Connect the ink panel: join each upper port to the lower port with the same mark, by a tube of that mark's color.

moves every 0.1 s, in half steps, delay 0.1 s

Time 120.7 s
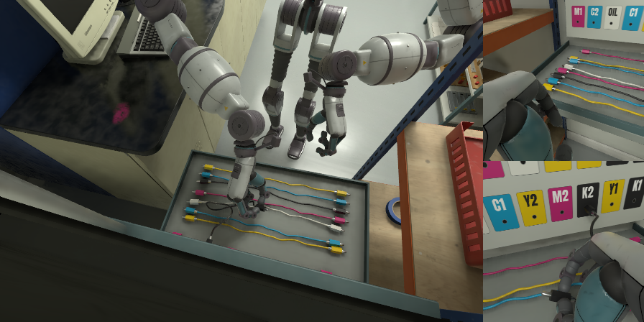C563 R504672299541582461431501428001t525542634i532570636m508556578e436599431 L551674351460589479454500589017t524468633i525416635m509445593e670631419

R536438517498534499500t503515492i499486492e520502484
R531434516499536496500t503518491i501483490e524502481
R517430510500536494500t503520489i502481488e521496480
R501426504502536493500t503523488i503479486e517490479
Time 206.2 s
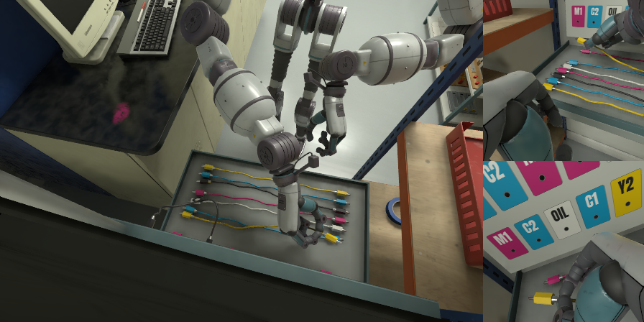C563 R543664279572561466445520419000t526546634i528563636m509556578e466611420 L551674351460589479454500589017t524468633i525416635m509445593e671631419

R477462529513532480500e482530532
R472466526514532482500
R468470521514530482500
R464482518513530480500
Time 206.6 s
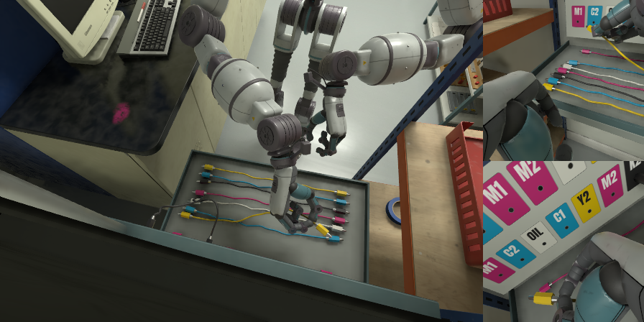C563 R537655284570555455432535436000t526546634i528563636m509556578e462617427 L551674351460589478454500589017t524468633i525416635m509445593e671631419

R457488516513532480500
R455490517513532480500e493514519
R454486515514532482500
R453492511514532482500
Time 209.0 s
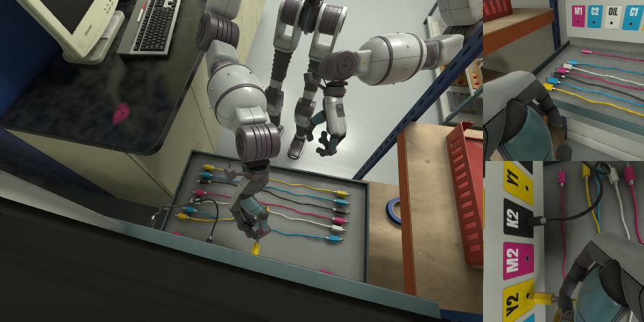C563 R504656274538544418440579515000t526546634i528563636m509556578e473621425 L551674351460589479453500589017t524468633i525416635m509445593e670631419

R498504494e492486492
R499510496e496494495
R501506496e501496496
R501502496e496492493
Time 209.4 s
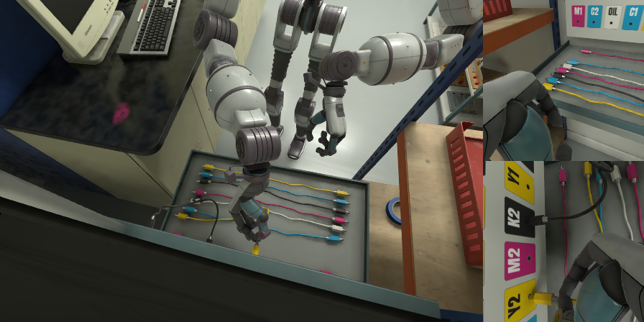C563 R503657273538544418440579515000t526546634i528563636m509556578e472619423 L551674351460589479454500589017t524468633i525416635m509445593e670631419

R500498494e492488492
Re492490494
hold
hold
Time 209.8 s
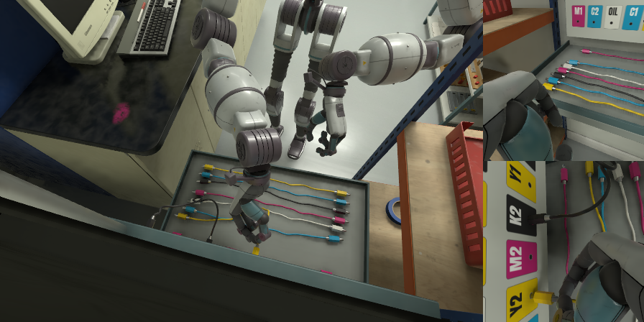C563 R504657272538544418440579515000t526546634i528563636m509556578e472617422 L551674351460589479453500589017t524468633i525416635m509445593e671631419

hold
hold
hold
hold
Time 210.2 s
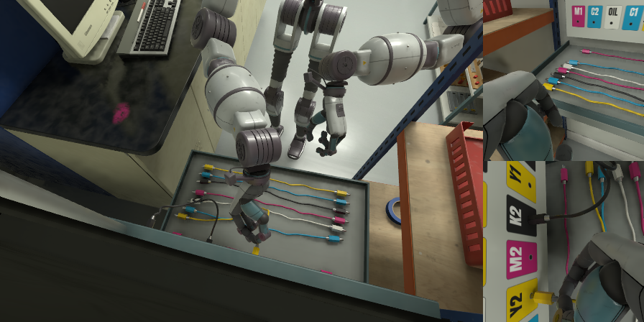C563 R504657272538544418440579515000t526546634i528563636m509556578e471617422 L551674351460589479454500589017t524468633i525416635m509445593e671631419

R498500494
R497500488
R496500487
R498500486
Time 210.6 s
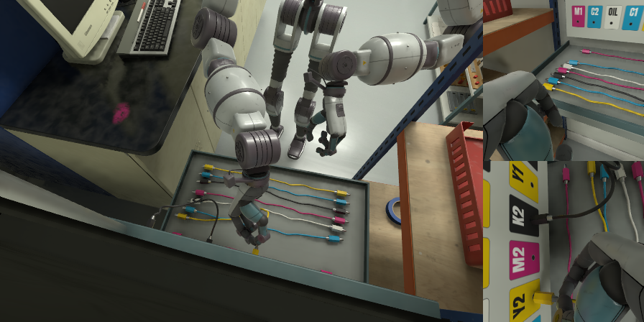C563 R503657270538544418440579515000t526546634i528563636m509556578e472616421 L551674351460589478454501589017t524468633i525416635m509445593e670631419

R499502488
R498502486t503525484i506477482
R499502482t502523486i505479484m500500501
R499502480t501520488i504482486m500500502
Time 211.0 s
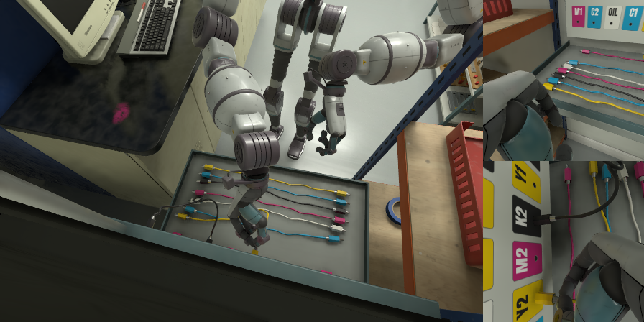C563 R503657270538544418440579515000t525546634i528563636m509556578e473615420 L551674352460589478454501589017t524468633i525416635m509445593e670631419

R499502480t501518490i504484488
R499504480t501515493i503486491m500499503
Rt500512494i502488493m500499503
R499504480t500509496i502490495m500499503
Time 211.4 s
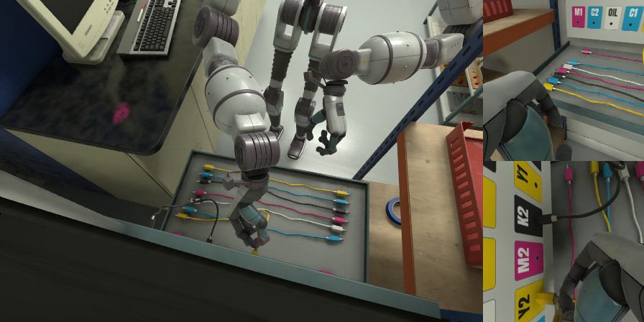C563 R503657269537544418440579515000t525546633i528564635m509555581e473615420 L551674352460589478454501589017t524468633i525416635m509445593e670631419

Rt499507497i501492496m500500503
R499504480t499505499i499494498m500500504
Rm500500504
R503506487
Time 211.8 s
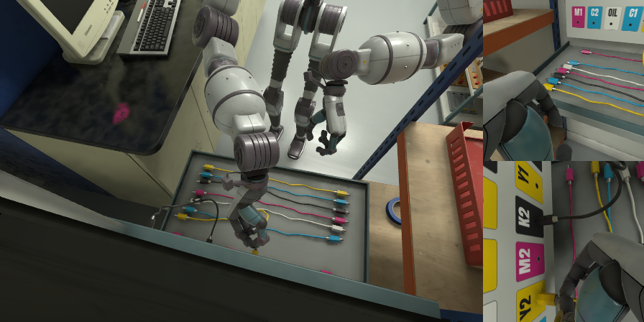C563 R502657269537543418440579515000t523546633i528564635m509554586e473615419 L551674352460589478454501589017t524468633i525416635m509445593e670631419

R504506493
R506506498
R507504502
R507504504m500500501
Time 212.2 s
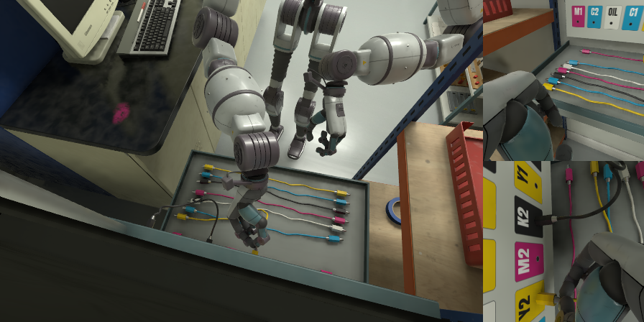C563 R502657269537544418440579515000t523546633i528563636m509554588e473615420 L551674351460589478454501589017t524468633i525416635m509445593e671631419

R505502505t502506498
R505504505t502505498
hold
Rt502506498i501494496
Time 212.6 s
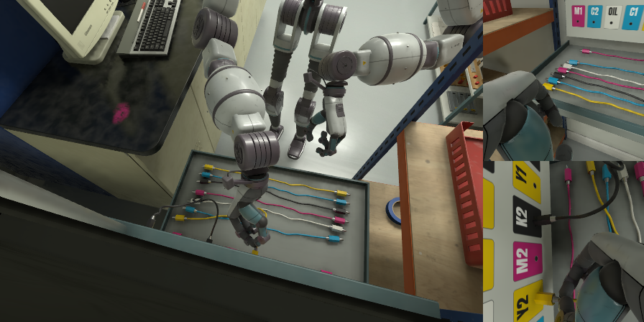C563 R502657270537544418440579515000t523546634i528563636m509554588e473616421 L551674351460589479454500589017t524468633i525416635m509445593e671631419

Rt502507498
Rt502507497
Rt502508497i502493495m500500499
hold
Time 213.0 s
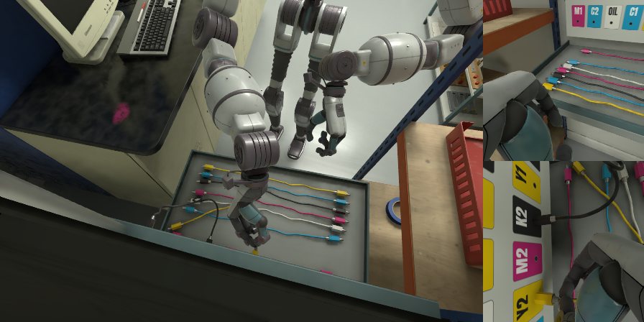C563 R502657270538544418440579515000t523546634i528563636m509554588e473616421 L551674351460589479454500589017t524468633i525416635m509445593e671631419

R505502503t502504498i501499497m500500501
R504502501t501494500i499510499m500500503e493492496
R504504499t500487500i497520500m500500505e488486493
R499502498t499486501i496519501e486486494
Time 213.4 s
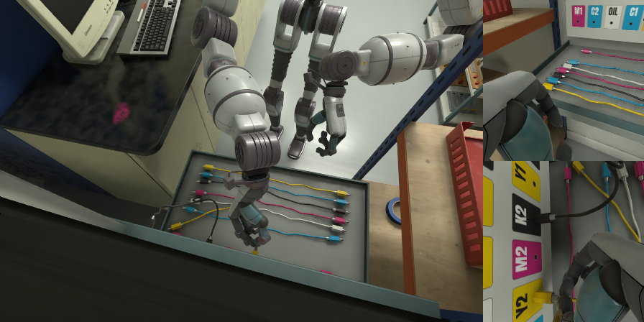C563 R503657270538544418440579515000t525543633i529569635m509554590e472615420 L551674351460589479453500589017t524468633i525416635m509445593e671631419

Rt499490500e493490496
Rt500497500
hold
hold
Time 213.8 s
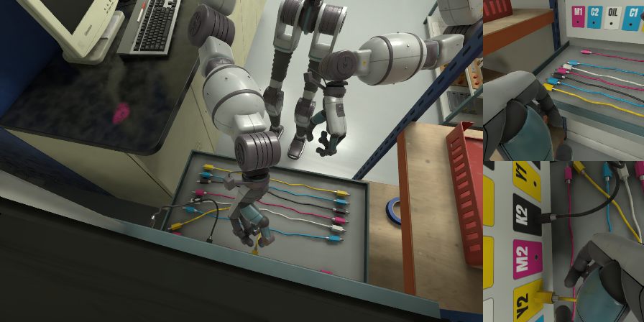C563 R503657270538544418440579515017t524532633i525584636m509554593e470613419 L551674351460589478454501589017t524468633i525416635m509445593e671631419

hold
R499498502 Li500501500
R498494507 Lt500496500i501504500
R496490516 Li501505500
R492482525 Lt500496500i501505500
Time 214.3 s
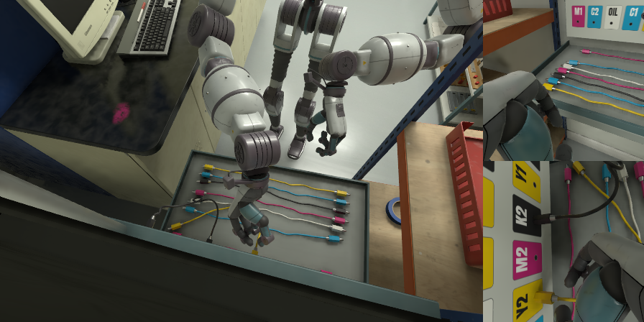C563 R503657270538544418440579515017t524532633i525584636m509554593e470613420 L551674351460589479454500589016t524467633i526417635m509445593e670631419

R486470539501498502500 Li500503500
R481458553501496504500 Lt500498500
R477448568504494505500e433506541 Lt500498500
R474440578504492505500e425500545 Lt500501500i500502500
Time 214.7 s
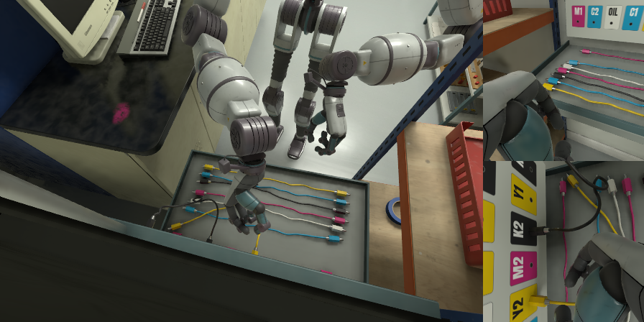C563 R500651278538545419439578515017t524532633i525584636m509554593e463616426 L551674351460589479454500589009t525463633i526422635m509445593e671631419

R471434583504492505500e426498547 Lt500495498i501507497m500500497
R471432583504492505500e435500549 Lt500498500i500500501m500500499
R473434584504490507500e456516550 Li500498501
R475436584504490507500e461514548 Lm500500502
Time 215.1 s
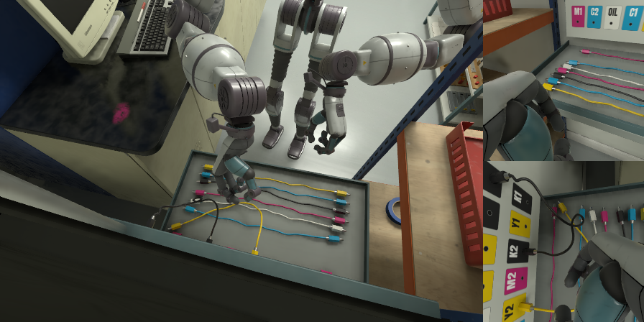C563 R494638295539548422435575513017t524532633i525584636m509554593e448616435 L551674351460589479454500589004t525460632i527426634m509445591e671631419

R475442582507488509500 Lm500500501
R471448576507484511500
R471466574509480516500
R472480570512476520500
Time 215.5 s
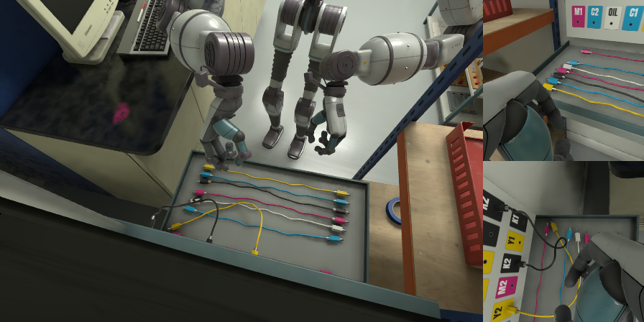C563 R489626312542554427429569510017t524532633i525584636m509554593e438617445 L551674351460589478454500589006t525460633i527423636m509446593e671631419

R471486568512472522500e441468535
R472490566513470523500e441464535
R472496566513470523500e446464536
R474504563513470523500e443456534
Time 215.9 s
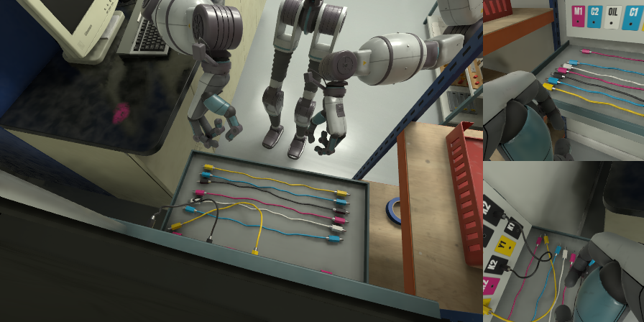C563 R483623328545565439418557500017t524532633i525584636m509554593e427611452 L551674351460589479454500589006t525460633i527423636m509446593e671631419

R473510561513472523500e444454536
R473516561513472523500e452462538
R475518561513472523500e461470538
R475520559513470523500 L498500501
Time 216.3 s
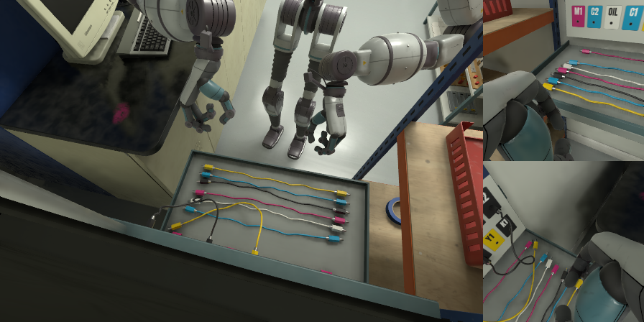C563 R478625341543577454410542487017t524532633i525584636m509554593e416603460 L551674351460589479454500589006t525460633i527423636m509446593e671631419

R477520558515470523500 L485500500499500502500
R477520558515470523500 L469500500497502505500
R477518560513472523500 L442502501494502508500
R475520561513472525500 L419502501493502512500e441542504
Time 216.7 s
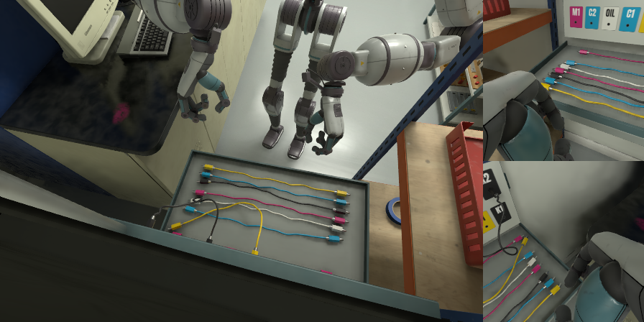C563 R473630354537588470409528471017t524532633i525584636m509554593e409598468 L548674351458588478454500589006t525460633i527423636m509446593e668633420

R477520560513470525500 L403502502492504515500e430546503
R477520558513470523500 L396502500490504517500e424546504
R479524560513470523500 L393504503490504517500e422546509
R479520560513472523500 L392502501491504519500e422540509
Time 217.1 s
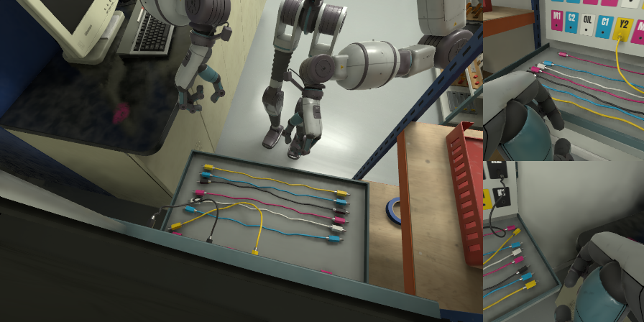C563 R467635368525596484413515454017t524532633i525584636m509554593e403593476 L529674351450582474456501590006t525460633i527423636m509446593e654642420

R480520562513472523500 L392502501491504519500e422536509
R479522560513472523500 L393504503490504517500e422534509
R481522557512474522500 L393504503488504518500e419530508
R481518553510476520500 L392502501488504518500e419526508
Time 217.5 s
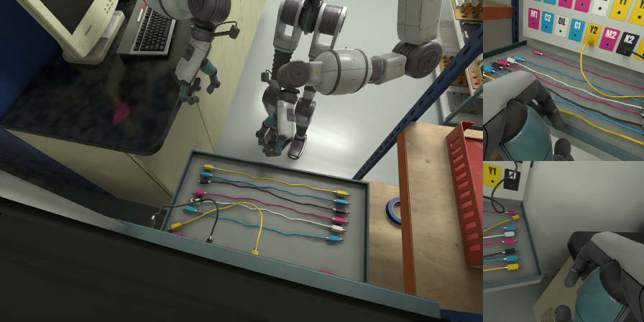C563 R462639381509599496422505437017t524532633i525584636m509554593e399588484 L506675351439574471458502591006t525460633i527423636m509446593e637650422

R484514540508482514500 L392504501491504519500e419522508
R490510525505488509500 L394504500491504519500e419520508
R497506511 L398508493490504517500e420516503
R501502504 L406512482492504515500e422510497
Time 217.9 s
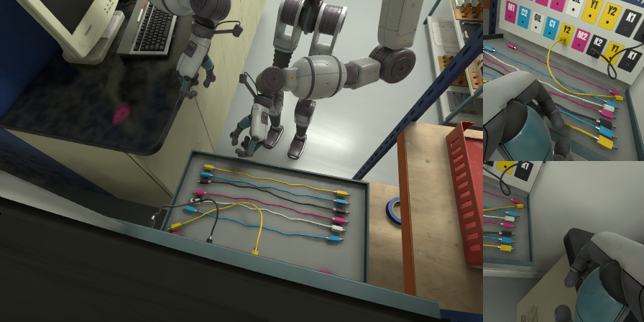C563 R458642390498600502431500428017t524532633i525584636m509554593e396585491 L483675351430563467460503592006t525460633i527423636m509446593e620655423

L420518460494502510500e429500482
L435524439e436494472
L451526420499500502500e444488462
L463522413e453484457
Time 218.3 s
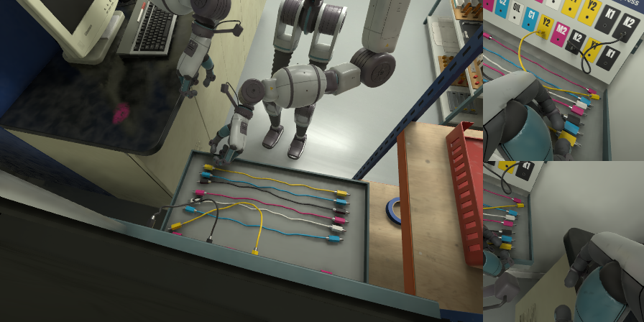C563 R458642390497600502432499427017t524532633i525584636m509554593e396585491 L465678343425556466462505592006t525460633i527423636m509446593e604656420

L475512409e460480453
L480506412e464478452
L482502412e466476453
L483502417t499500500e467476457
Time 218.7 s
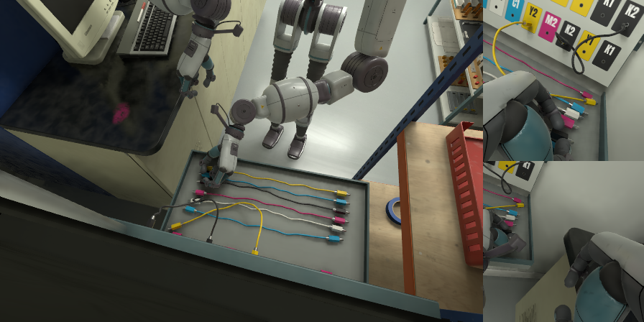C563 R458643390498600502431500427017t524532633i525584636m509554593e396585491 L458681325424556466462505592006t525460633i527423636m509446593e595652411

L489502447
hold
Lt499500500
hold
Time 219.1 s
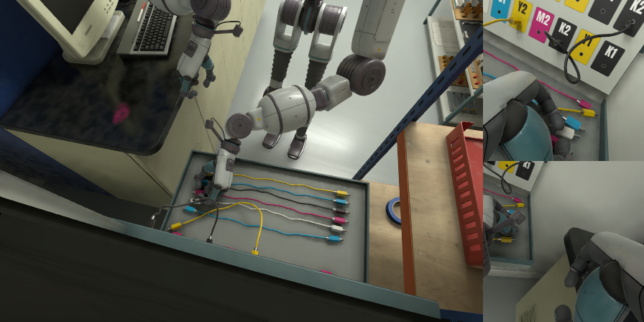C563 R458643390498600502431500427017t524532633i525584636m509554593e396585491 L455681314424556466462504592006t525461633i527423636m509446593e590649404

hold
hold
R499500498
R499500498 L501502498
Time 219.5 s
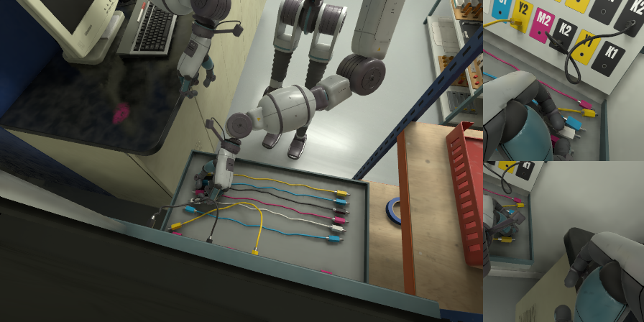C563 R458643390498600502431500427017t524532633i525584636m509554593e396585491 L456681314424556466462505592006t525461633i527423636m509446593e590649405

hold
hold
hold
L492502465
L485502431t498500501
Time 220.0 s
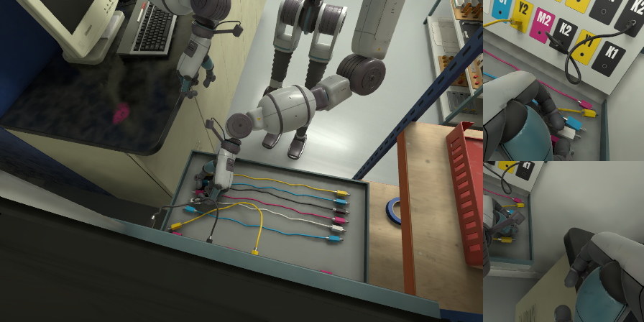C563 R458643390498600502431500427017t524532633i525584636m509554593e396585491 L456681314424556466462504592006t525461633i527423636m509446593e590649405

L480502414e461468455
L481502424t498500500e463468456
L488502441
L492504463
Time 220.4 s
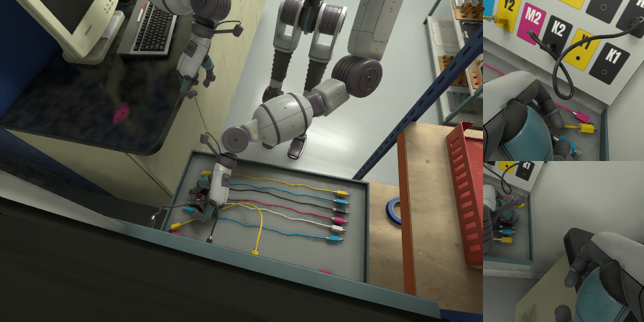C563 R458643390498600502431500427017t524532633i525584636m509554593e396585491 L452681299424556466462504592007t524461634i527423636m509446593e583643397

L497504482
hold
hold
Lt498499500
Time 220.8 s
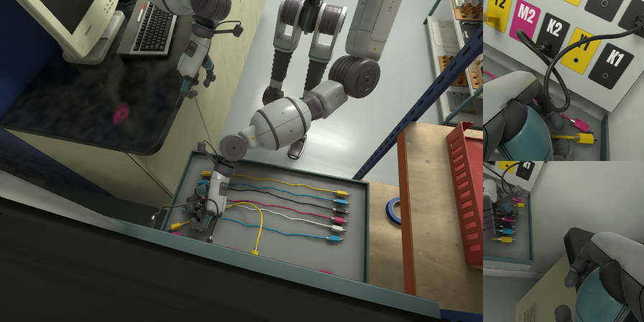C563 R458643390498600502431500427017t524532633i525584636m509554593e396585491 L451681294424556466462504592007t524461633i527423636m509446593e580641394

hold
hold
hold
L498496501500498500500
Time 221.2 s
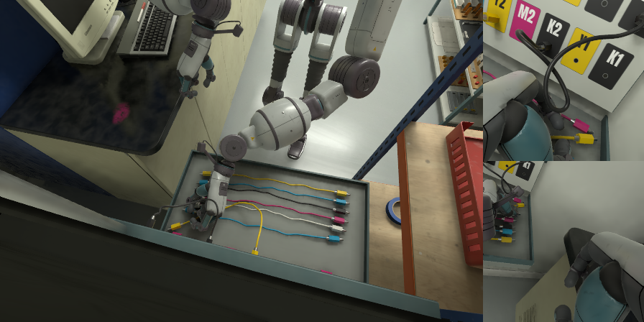C563 R458643390498600502431500427017t524532633i525584636m509554593e396585491 L451681294424556466462504592006t524461633i527423636m509446593e580641394

L498490501501496498500
L496488499507488496500
L493488498513478494500
L492492500516472491500t501500500
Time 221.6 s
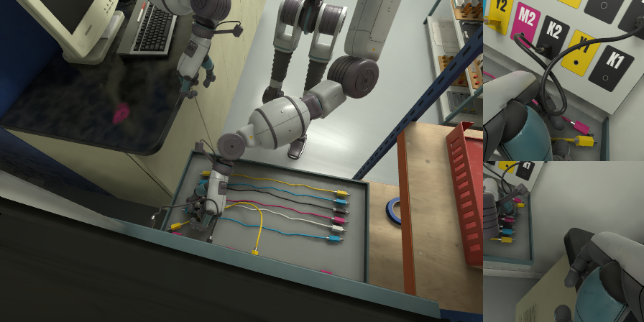C563 R458643390498600502432500427017t524532633i525584636m509554593e396585491 L451680294427558464458503591006t523460633i527423636m509446593e578641395

L492496500518470489500e435484504
L492498500520468488500e430478501
L493496496520468488500e425472498
L493498498522468488500e425462490
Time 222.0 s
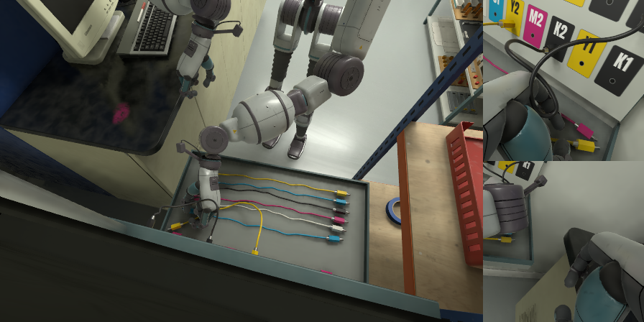C563 R458643390498600502431500427017t524532633i525584636m509554593e396585491 L450679293438567458440495580006t523460633i527423636m509446593e566638396

L491496498520468488500e432452477
L491496498516474489500e444452476
L496498499512482490500e458462483
L498498499507490496500
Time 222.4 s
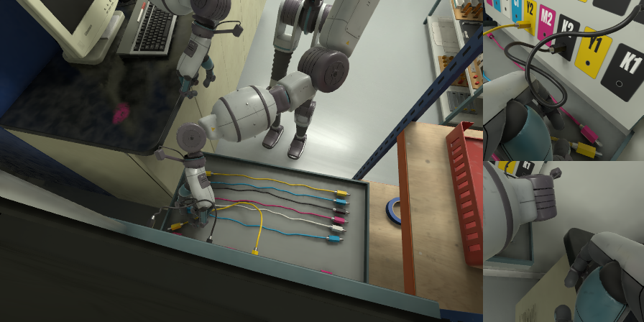C563 R458643390498600502431500427017t524532633i525584636m509554593e396585491 L449679293452576456424490565006t523460633i527423636m509446593e553630393

hold
hold
hold
hold
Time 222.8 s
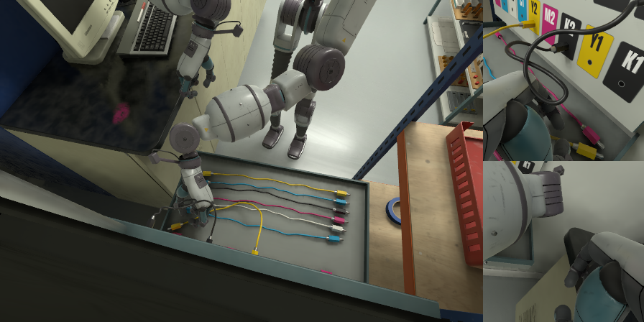C563 R458643390498600502432500427017t524532633i525584636m509554593e396585491 L449679293456578456421489561006t523460633i527423636m509446593e550628392

hold
L496510495504496499500e489486491
L495520489508494500500e477474486
L494528487508494500500e474468482
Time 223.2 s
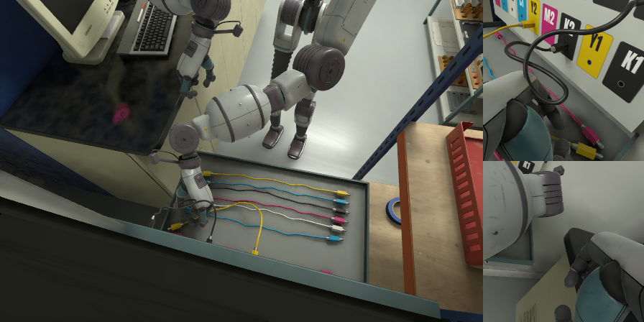C563 R458643390498600502431500427017t524532633i525584636m509554593e396585491 L449679293456579456421489560006t523460633i527423636m509446593e549627391

L495532489508494500500e476468482
L498528494e483476484
L499520498502498499500e493486489
hold
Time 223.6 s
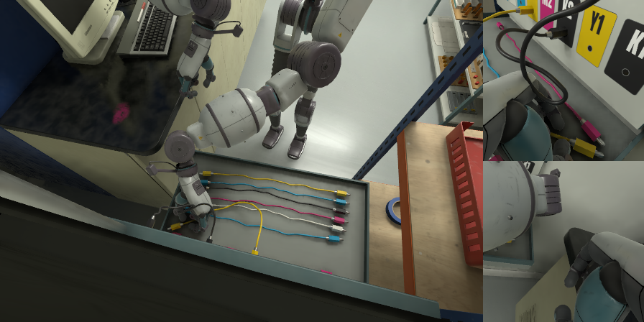C563 R458643390498600502431500427017t524532633i525584636m509554593e396585491 L448685290458581458418486556006t523460633i527424635m509446593e545621387

hold
L500510500i499498501
hold
Lt501499500i499500502
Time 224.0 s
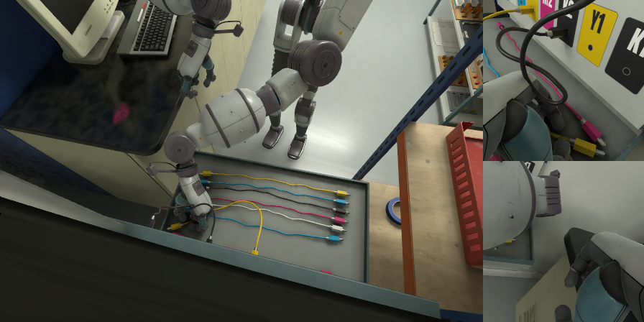C563 R458643390498600502432500427017t524532633i525584636m509554593e396585491 L448685290458580458418487556005t523460633i527424634m509446593e544620387

Lt501495500i500503502
hold
Lt500496500i500503501
Lt500497500i500503501
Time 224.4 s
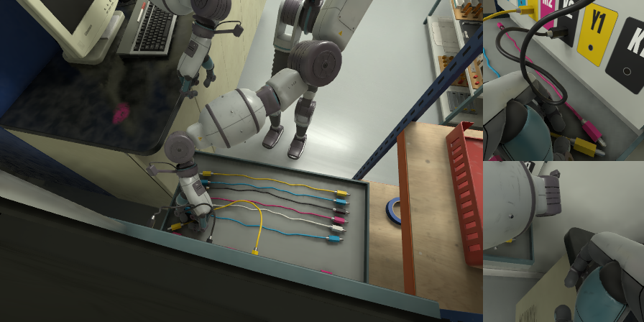C563 R459643390498600502432500427017t524532633i525584636m509554593e396585491 L449685290458581458418487556000t524457633i527427634m509446593e544620387

Lt500497500i500503501
Lt500497500i500503501
Lt500496500i500503501
Lt500496500i500504501
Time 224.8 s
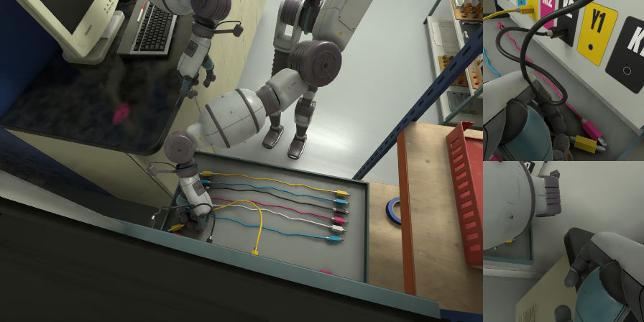C563 R458643390498600502431500427017t524532633i525584636m509554593e396585491 L449686290458581458418487556000t525453633i528431635m509446593e544620387

Lt499495500
Lt499500499i499500500
Lt501489494i502509495m500500498
Lt502480488i504518489m500501496
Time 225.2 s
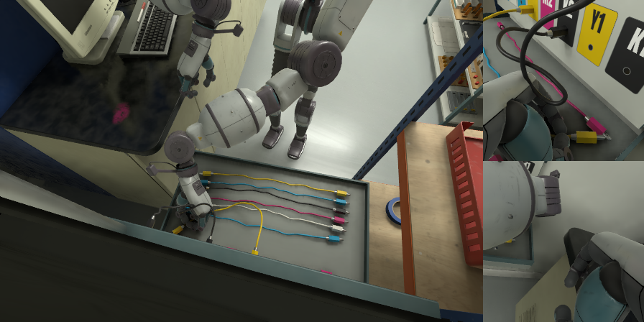C563 R458643390498600502431500427017t524532633i525584636m509554593e396585491 L448685290458581458418487556000t525452634i528433636m509446593e544620387

Lt504473482i505524483
Lm500500496
Lm500500496
Lm500500496
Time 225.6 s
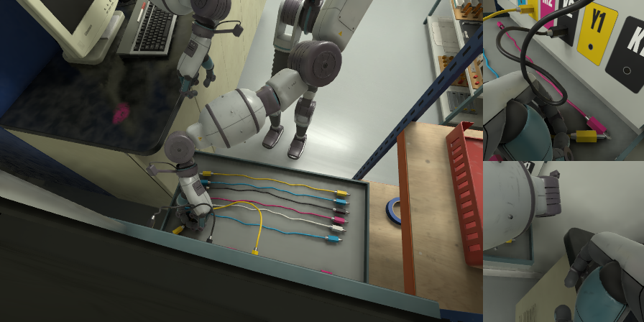C563 R458643390498600502431500427017t524532633i525584636m509554593e396585491 L448686290458581458418486556000t525451634i528434635m509446588e544620387

Lm500500496
Lm500500496
L499506498m500500496
L499496498m500500497
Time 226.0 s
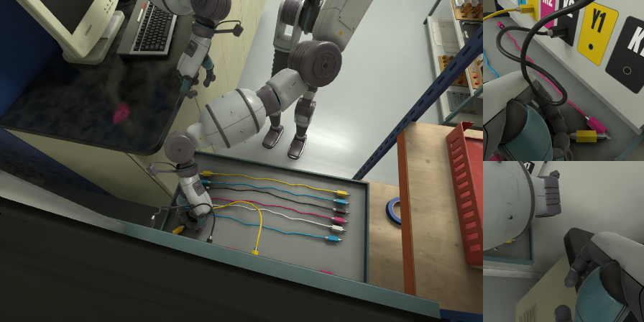C563 R458643390498600502431500427017t524532633i525584636m509554593e396585491 L448686290458581458418486556000t525451634i528434635m509446583e544620387

L499484498m500499497e511496487
L499470498t503475483i504522484e516490477
L502464499t503478486i504519487m500499498e515488479
L502478501t502479487i503518488m500499499
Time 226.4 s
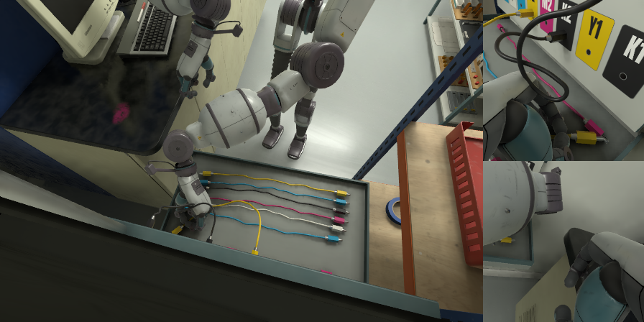C563 R458643390498600502432500427017t524532633i525584636m509554593e396585491 L448682290458580458418486556000t525451634i528434635m509445579e546619384

L501494502t502482489i503516490m500499499
Lt501485492i502512493m500499499
Lt501486492
hold
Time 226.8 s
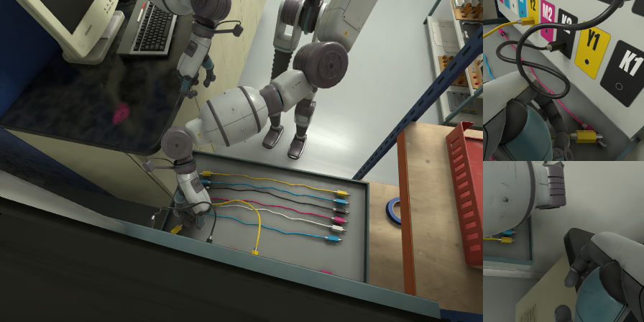C563 R458643390498600502431500427017t524532633i525584636m509554593e396585491 L448679290458581458418486556000t526451634i529434635m509444578e547618383

Lm500500501
hold
hold
hold
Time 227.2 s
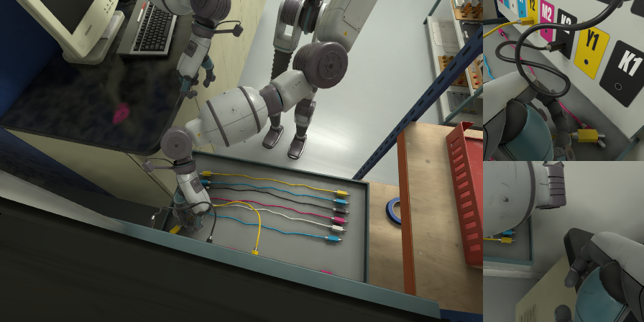C563 R458642390498600502431500427017t524532633i525584636m509554593e396585491 L448679290458580458418486556000t527451634i531434635m509444578e547618383

L508500514502500501500
L519500532503498503500
L536500556504496507500
L548496576505494511500t499484490i499514491
